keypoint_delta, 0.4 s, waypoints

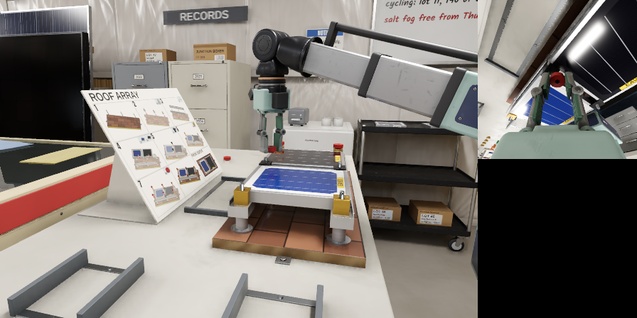R 77 145 787, 0 100 0, 90 0 44, 27. Base. Camera 1157, 0 22 98, 100 0 0

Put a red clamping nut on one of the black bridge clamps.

R498500479514500496484500502
